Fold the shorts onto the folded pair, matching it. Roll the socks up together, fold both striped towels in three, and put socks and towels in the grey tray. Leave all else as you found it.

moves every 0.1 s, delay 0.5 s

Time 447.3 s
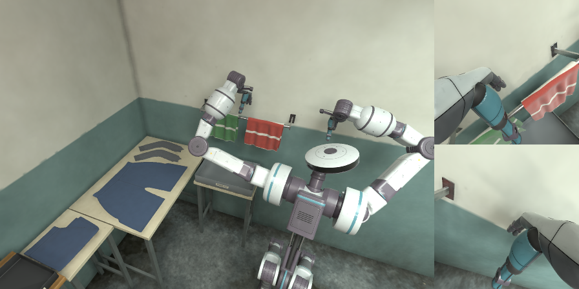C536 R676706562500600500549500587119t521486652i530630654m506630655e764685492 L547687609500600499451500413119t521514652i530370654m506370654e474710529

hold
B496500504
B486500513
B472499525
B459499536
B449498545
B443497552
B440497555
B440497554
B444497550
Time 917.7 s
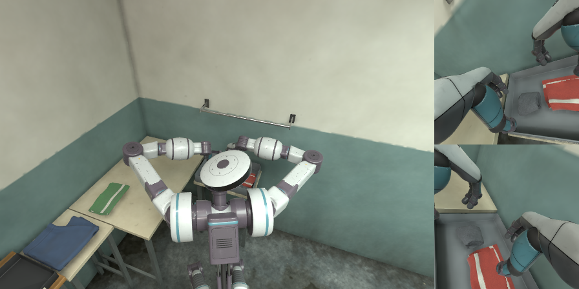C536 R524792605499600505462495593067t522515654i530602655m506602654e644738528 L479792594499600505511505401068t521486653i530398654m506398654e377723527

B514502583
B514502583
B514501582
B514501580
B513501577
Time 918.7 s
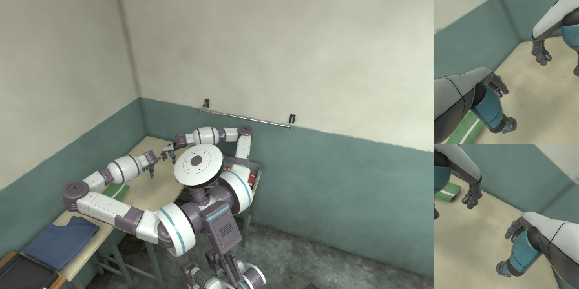C536 R401792592496600503415495552067t522515654i530602655m506602654e539737603 L372792557496600504568505427068t521486653i530398654m506398654e330723438

B509501550
B508500544
B506500537
B505500530
B504501522
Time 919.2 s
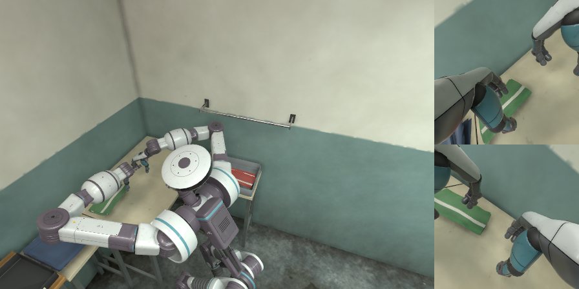C536 R360792567496600502404495529067t522515654i530602655m506602654e491737611 L341792525495600503584505446068t521486653i530398654m506398654e329723399

B502500514
B501500506
hold
hold
hold
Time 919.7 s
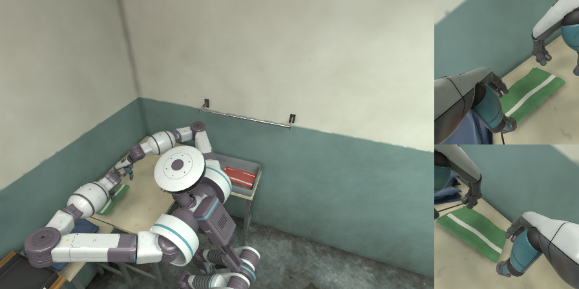C536 R342792550495600502402495517067t522515654i530602655m506602654e468737611 L328792506495600502590505457068t521486653i530398654m506398654e331723382

hold
R499504500 L499504500
R498508500 L498508500
R497513500 L498513500
R496516500 L497516501
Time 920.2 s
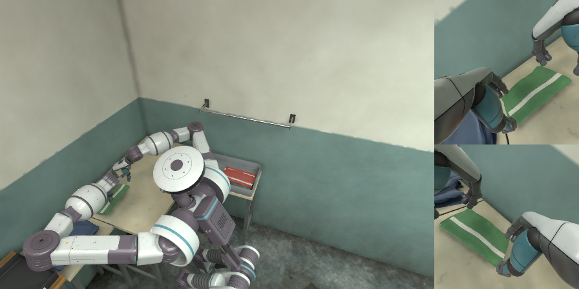C536 R339792548495600501401495515067t522515654i530602655m506602654e463738610 L326792504495600502591505458068t521486653i530398654m506398654e332723378

R495521500500499501500 L497521501500499501500
R496525501 L496524500e497511503
R497526501 L497526500e497510503
R498525500500500501500e498509500 L499526500e498512503
R499523500e499505500 L500523500e498512503
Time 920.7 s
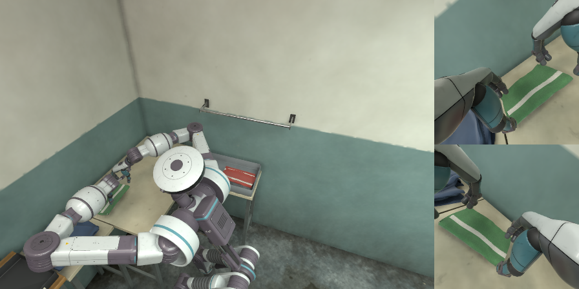C536 R338797548495600501401495515067t522515654i530602655m506602654e462739610 L325797504495600502591505458068t521486653i530398654m506398654e332725378

R500518500e498507499 L499518500
R500514499 L500514500
R500511500 L500510500
R500508500 L500507500
R501507500 L500507499
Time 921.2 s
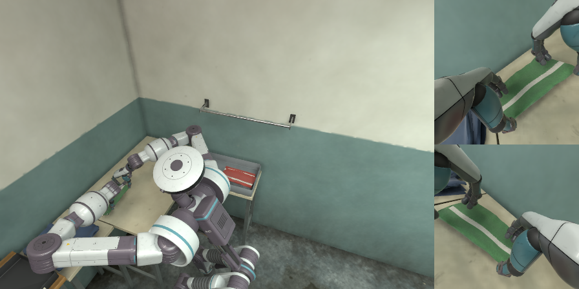C536 R337810548494600502401494515067t522515654i530602655m506602654e460745610 L324810504494600502591506459068t521486653i530398654m506398654e330731380

R500505500 L500505500
R500504500 L500504500
R500503500500499500500
hold
Lm500499500
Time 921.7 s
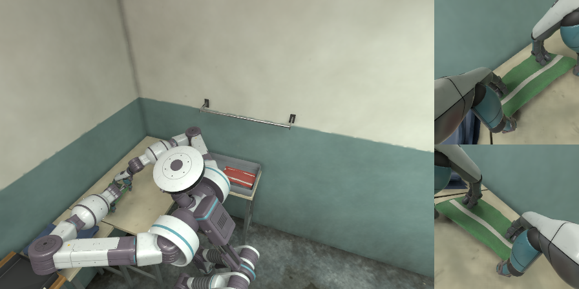C536 R337817548494600502401494514068t522515654i530602655m506602654e460749610 L324817504494600502591506459068t521486653i530398654m506398654e329736381

L499501500500500500500m500499501
Rt500502500i500498500m500498500 Lt500497500i500502500m500501500
R499502500t500505500i500495500m500495500 L499501500t500494500i500505500m500505500
R498502501 L498501501500500500500m500505500
R498502501500500500500t500504500i500495500m500495500 L497501501t500495500i500505500
R498502500t500504500i500495500m500495500 L497501501t500496500i500505500m500505500
R498502501i500495500m500495500 L498501500i500505500m500505500
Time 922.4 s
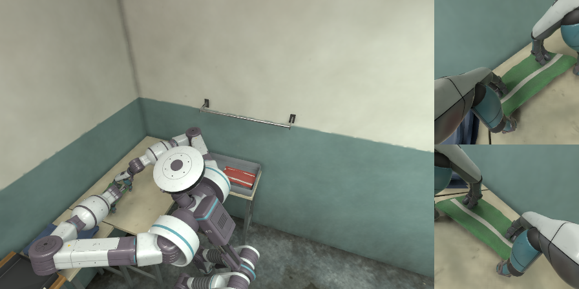C536 R337817548493600502401493514067t522515654i530602655m506602654e460749610 L324817504493600502591507459068t521486653i530398654m506398654e329737381

R498502501t500504500i500495500m500495500 L498501500500500501500t500497500i500505500
R498502501t500504500i500495500m500495500 L498501500t500497500i500505500m500504500
R498502501500501500500t500504500i500495500m500495500 L498501501t500496500i500505500m500504500
Rt499504500i500495500 L497501501i500505500m500504500
R499502501500500500500t499505500i500494500m500495501 L497501501500499500500t500496500i500505500m500504500e500496502
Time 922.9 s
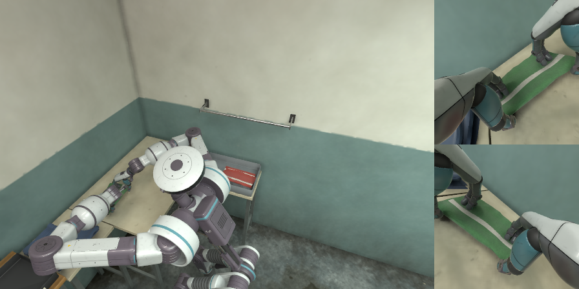C536 R335817549492600502401492514055t522521654i530596655m506596654e459749610 L323817504493600502591507459054t521479653i530404655m506405654e329737381

R498502501t500505500i500494500 L498501500t500496500i500505500m500504500e500497501
R498502502501500500500t500505500i500494500m500495500 L498501500500500501500t500496500i500505500m500504500
R498503502t500506500i500493500m500494500 L498501500t500496500i500506500m500504500
R498503501500500500500t500505500i500493500m500494500 L497501500500500501500t500496500i499506500m500504500
R499502502500501501500t500506500i500493500m500494500 L497501501t500496500i499506500m500504501
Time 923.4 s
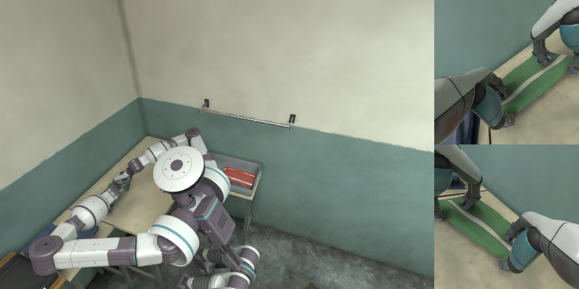C536 R334817549491600502401491514044t521526654i530590655m506590654e459750610 L321817505492600502591508459044t522475653i530410655m506411654e329736382

R499502502t500505499i500492499m500494499 L498501501500500501500t500496500i500507500m500504501
R498503502500500501500t500506499i500492499m500494499 L498501500501500501500t499496500i500507499m500504500
R498503502500500501500t500505499i499492499m500494499 L498501500501500501500t499495500i500508499m500506500
R499502502501500501500m500495500 L498501500500500502500t499495500i500508500m500506500
R499502502501500501500t499504500i500493499m500496500 L498501500500500502500t500495500i500506500
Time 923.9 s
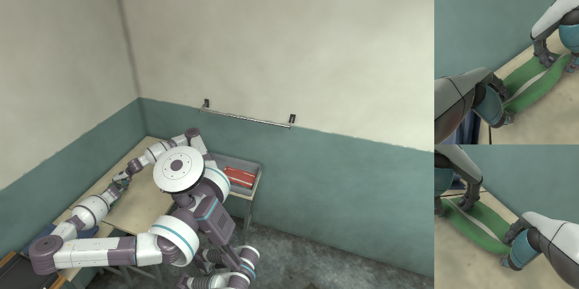C536 R333817549490599503401490513030t522533654i530583655m506584655e458750610 L320817505490599503591510459034t522470653i530416655m506416654e329736382

Ri500493499m500495500 Lt500495500i500507500m500506500
R500502502500501500500t500505500m500495500 L499502500t500494500i500509499m499506500
Rt500501500i500498500m500495500 Lt500494500m499506500
Rm500494499 Lt499493499i500504498m500507499
Rt500504499i500497499m500498499 Lt499497499m500507499
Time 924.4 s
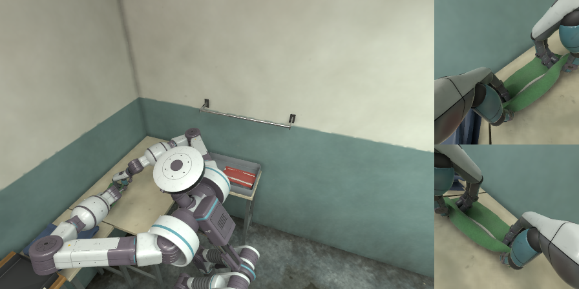C536 R332817549487599504402486513018t522538653i530576655m506577655e459751610 L319817505487599504590513459020t522464654i530425656m506423655e329737382

Rt501518495i499488496m500495497 Lm500507499
Rt503531489i499480492m500491495 Li499503499m500504499
R500503501t504539484i499474489m501487494 Lt501483496i499510497m501505497
Rt504535485 Lt502470490i499518493m501509495
Ri497477490 Lt504461484i499525489m501513493
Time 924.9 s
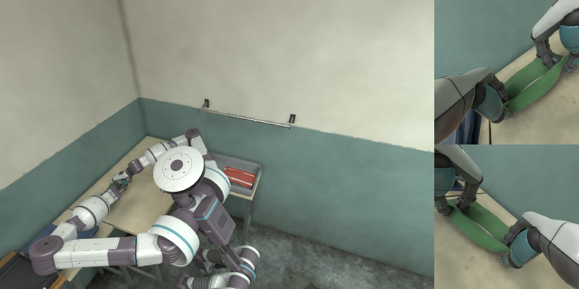C536 R332817549486599504402486514017t521537654i530574656m506573655e459751610 L319817506487599504590514459013t522462654i531428656m506429656e329737382

R500503501t503535485i491481491m500488495 Lt504463484
Ri490482492
Ri493480491
Rt505535485i497477490m500488495
Lm501513494
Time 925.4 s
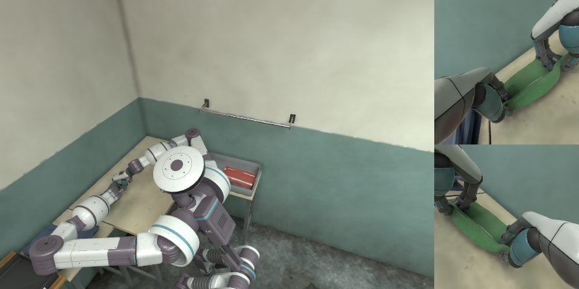C536 R332817549486599504402486514007t523542653i539567654m507572654e459751610 L319817506487599504590514459006t523457653i530430655m506432655e329737382

R500500503e500495500 L499499500
R499497503m501488495 L499496499t503464485
R499492503500500498500t507536485 L498492499499500499500i497524490
R498488503 L497487500i497525489
R496483504499501498500m501488495 L495483500499500498500e502487499
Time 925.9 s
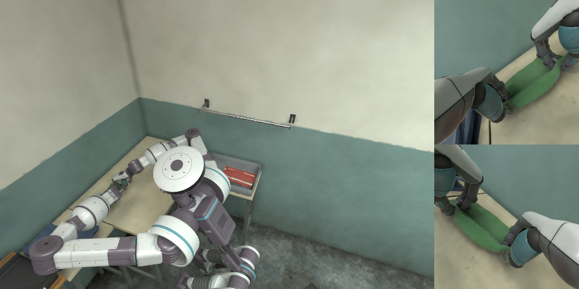C536 R331817549486599504402486513007t518543653i525569654m505571654e458751610 L319817506487599504590514459005t523456653i532430655m506432655e329737382

R495481504499501497500i504476490 L494481500499500497500t503464484m500514493e502486496
R494480504500501497500 L492480501499501497500i498526489e502488496
R494481504500501497500e496495499 L491480501499501497500e502490496
R492480504499501497500e493486497 L490480501499500497500t503463484e501490497
R493482504499501497500m501488495 L489481501499500498500e502490497
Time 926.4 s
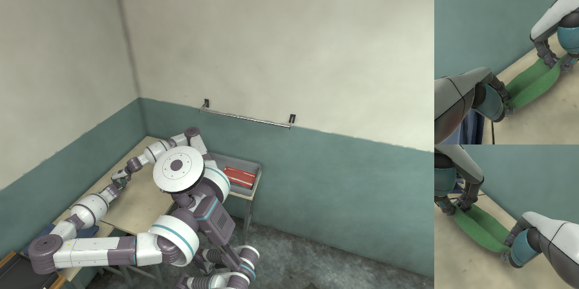C536 R330812549489599503402488514007t518543653i525569654m505571654e458747609 L318812506489599503591511459005t523456653i531430655m507432655e330734381

R492481504500503497500t508537485 L489482502499502498500e502490496
R492483504500504498500 L488482502500504498500e502493495
R492483503500505498500t507538484m501488494 L486483502500505499500e502495495
R492483503500505498500i504476490 L485484501499505499500e502494495
R492486502500505498500 L485485501499505499500e502494496
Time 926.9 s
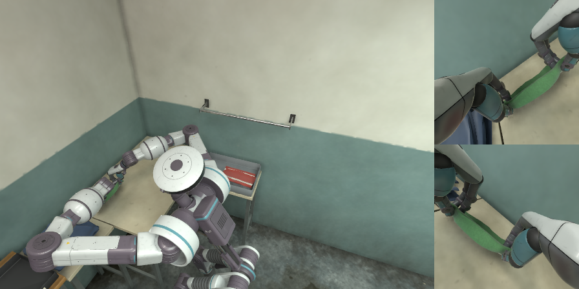C536 R327801550494600501401493515007t518542653i525568654m505570654e454741608 L314802507494600502591506458004t524457654i532431655m506433654e331728380

R491484502500505499500t508538484 L484484502500505499500
R492486501500505499500 L484486502500505499500
R491487501500505499500t508539484 L483486502500504499500
R491488501500505499500m502487494 L482487502500504499500
R492489501500505499500 L482489502499505499500
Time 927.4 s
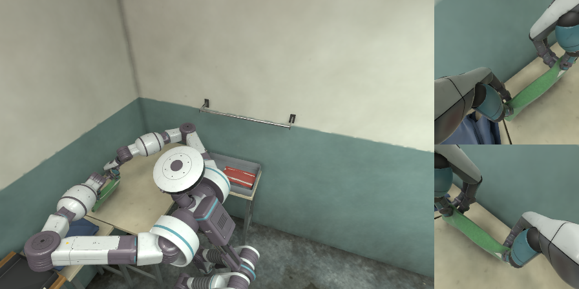C536 R322793551497600501403497523007t518542653i526568654m505570654e448737606 L307793509497600501587503451004t524457654i532431655m506434654e332724379

R493490501500504499500i503476489 L483490502499504500500
R494492501500503499500 L486491502500503500500e501495500
R496494501500503499500 L489494501500503500500
R497496501 L492495500500502500500
R498498501 Lt502462483
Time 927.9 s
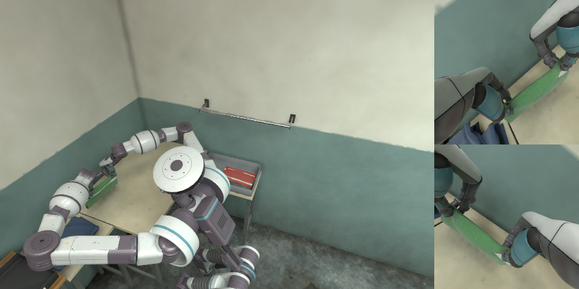C536 R318786551499600500405499532007t518542653i526568654m506570654e443733603 L298787510500600500582500443004t524457654i532431655m506434654e332724379

hold
hold
hold
hold
hold
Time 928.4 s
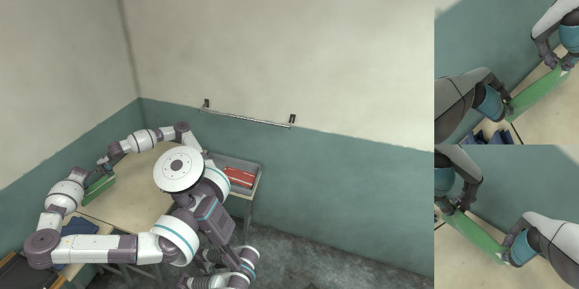C536 R316784551500600500406500535007t519542653i528568655m506570654e440732601 L294784511500600500580500440004t525457654i532431655m506434654e332723380

hold
hold
hold
hold
hold
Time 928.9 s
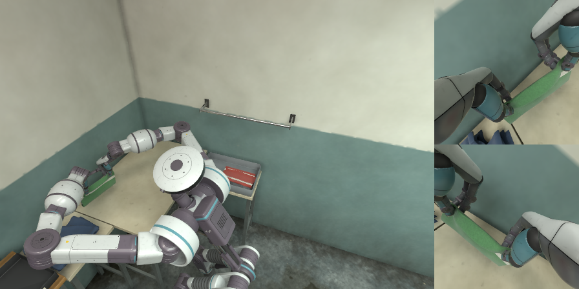C536 R315784551500600500406500535007t519542653i528568655m506570654e440732601 L294784511500600500580500440004t525457654i532431655m506434654e332723380

hold
hold
hold
hold
hold
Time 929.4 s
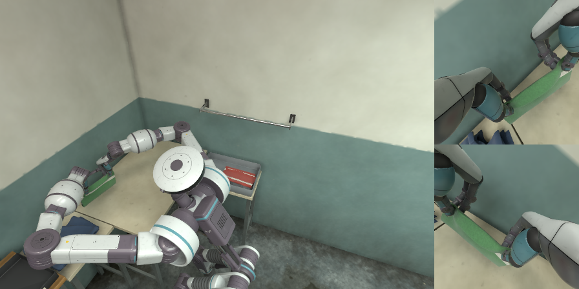C536 R315784551500600500406500535007t519542653i528568655m506570654e440732601 L294784511500600500580500440004t525457654i532431655m506434654e332723380

hold
hold
hold
hold
hold
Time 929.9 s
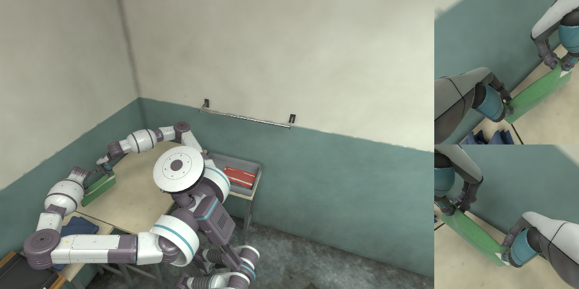C536 R315784551500600500406500535007t519542653i528568655m506570654e440732601 L294784511500600500580500440004t525457654i532431655m506434654e332723380

hold
hold
hold
hold
hold
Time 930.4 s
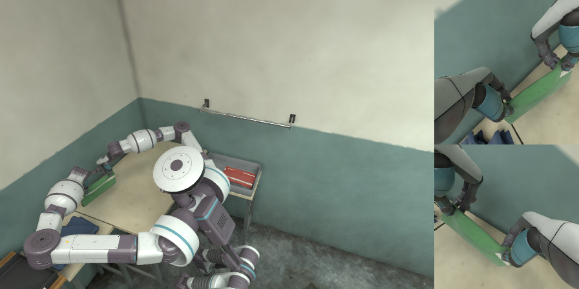C536 R315784551500600500406500535007t519542653i528568655m506570654e440732601 L294784511500600500580500440004t525457654i532431655m506434654e332723380

B500500499
B499500495
L499499500 B499501488
B498503481
R501500502500501500500 B497504473
B496504466
R501499501 B495505460
B495506453
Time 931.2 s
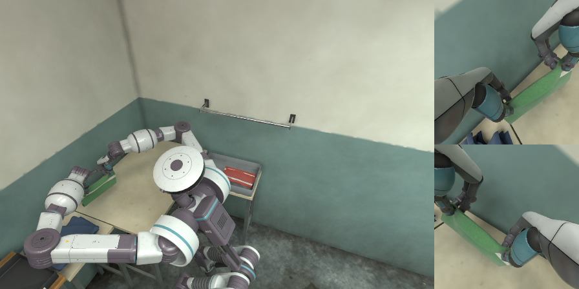C536 R317784553500600500407500537007t519542653i529568655m506570654e443732602 L295784514500600500579500439004t525457654i532431655m506434654e331723382

B495506447
B494507442
B493508437
B493508432
B492509427
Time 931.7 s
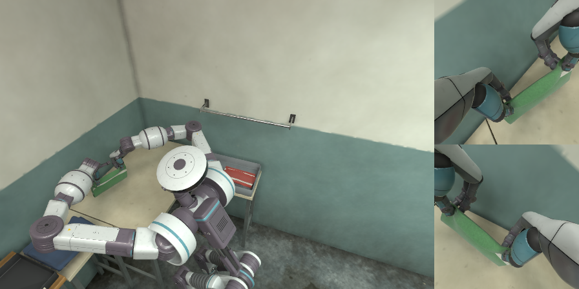C536 R336784573500600500413500550007t518542653i529568655m507570654e466732604 L308784537500600500570500429004t525457654i532431655m506435654e326723401

B492509424
B492510422
B492510420
B491510418
Li497526488 B491510417
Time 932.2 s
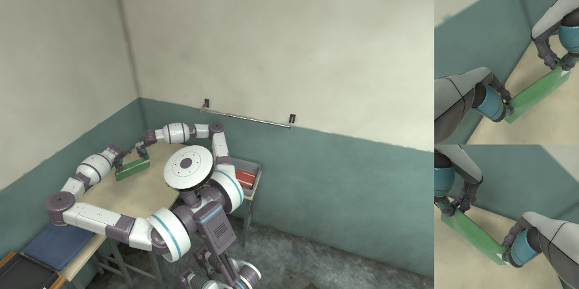C536 R370784598500600500426500567006t516542653i529567654m507570655e500732601 L335784569500600500553500415003t526457654i532431655m506435654e323723429

B491511416
B491511417
B492510418
B492510420
B492510423
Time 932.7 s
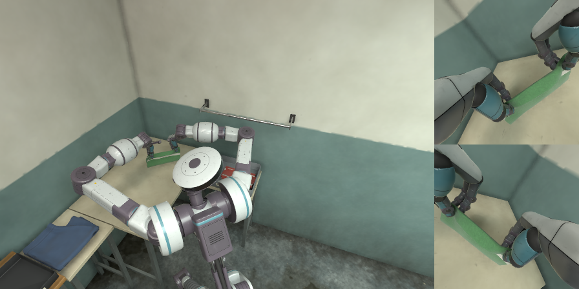C536 R432784622500600500453500588006t515542653i529567654m507570655e559732579 L390784606500600500522500402003t527457654i531431655m506436654e333723482

B492509426
R501499499 B493509429
B493508434
B493507439
B494507444
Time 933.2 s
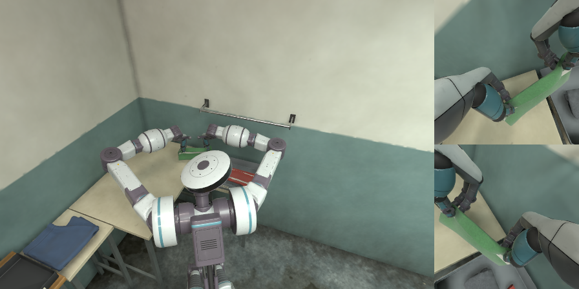C536 R493784624499600500482500598006t513543653i529566654m507571655e601732544 L448784622500600500491500400002t528456654i530431655m506437653e356723521

B495506449
Rt513538485 B495505456
B496505463
B497504469
B497503476
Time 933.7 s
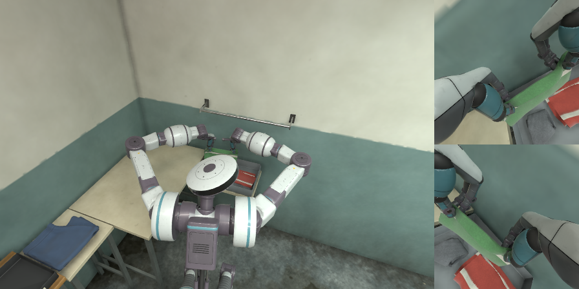C536 R540784612499600500506500600005t512543652i529566654m507571655e625732509 L496784621500600500467500406002t529456653i530431655m506437653e382723546

B498502484
L498499501 B499501491
hold
hold
hold
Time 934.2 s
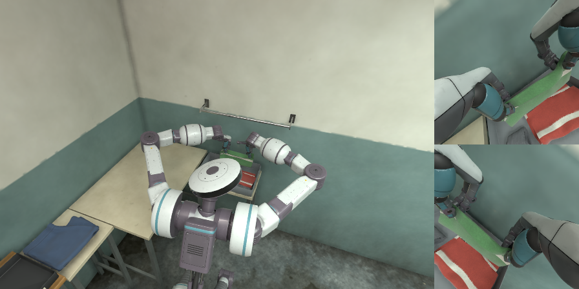C536 R564784601499600500520500598005t511543652i529565654m507571655e634732487 L521784616500600500454500411002t529456653i530431655m506438653e398723556

hold
hold
R501502501500500500500 L501502502
R502504503 L501504504
R503507505 L502507507
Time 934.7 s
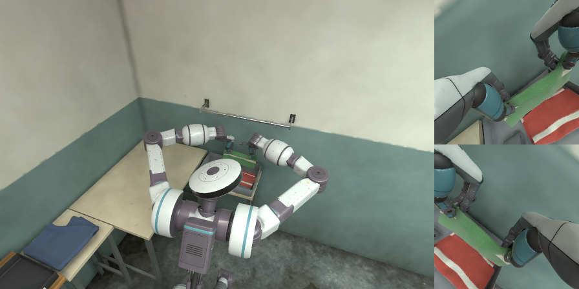C536 R566784600500600500521500598005t511543652i529565654m507571655e635732484 L524784615500600500453500412002t529456653i530431655m506438653e400723557

R504510507500501500500 L502509509500501500500
R506513508 L503512510
R507514508500501500500 L504514511500501500500
R507515508 L504515512
R507516507500501499500 L504515511501501500500e507505503
R507517507500502499500e499504502 L504516510501502500500
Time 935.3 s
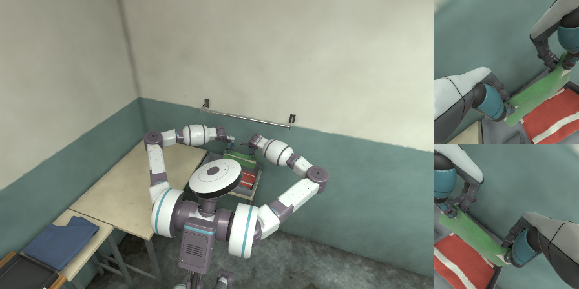C536 R567786601500600500521500598005t511543652i529565654m507571655e635734486 L525786617500600500453500412002t529456653i530431655m506438653e402725558

R506517506 L503516510
R507517505500501500500 L503517509500501500500
R507518504500501500500 L504517508
R507518504 L504518506
R505519501501501500500 L502518504501501500500
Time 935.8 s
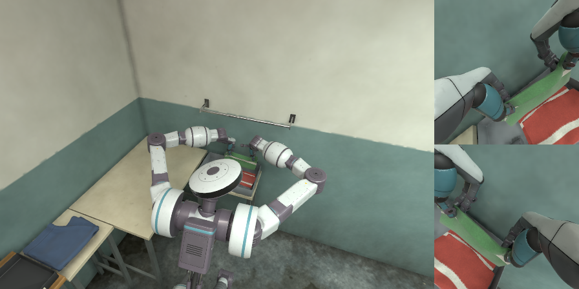C536 R570794606500600500523500597005t511543652i529565654m507571655e634737488 L528794622500600500451500413001t529456653i530431655m506438653e406728560

R502518497501501499500e502506498 L499518499502501500500
R499517492502501499500e504505495 L496517494502500499500
R497516489502500499500e505506494 L494515492503500499500
R497516488502500499500 L494514490503500499500e490505498
R498515487502500499500 L494515489502500499500e491504498
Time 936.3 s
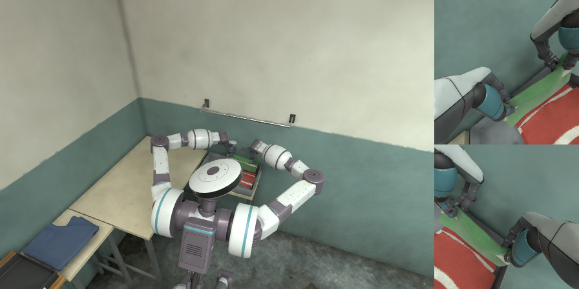C536 R572803608500600500524500597005t511543652i529565654m507571655e633741489 L530803625500600499450500414001t529456653i530431655m506438653e409733562

R498514487502500499500 L494514488502500499500
R497514486502501498500 L493514487503500499500
R496514485502501498500m500485493 L493513487
R496513485502500499500 L493512488502500500500
R496513486502500499500 L493513488502500499500
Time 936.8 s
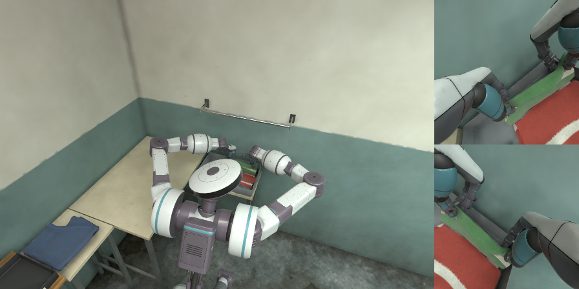C536 R570813604501600504525496597005t511543652i529565654m507571655e636746486 L529813621502600504449504414001t529456653i530431655m506438653e405738561

R496513485502500499500t514538485 L493513487502500499500
R496513485502500499500 L492512487502500500500e490505497
R497513485 L492512487502500500500e490505497
R496512485501501499500e503504495 L493512487502500500500e492507498
R497511486e503503495 L494511488501500500500e493506498
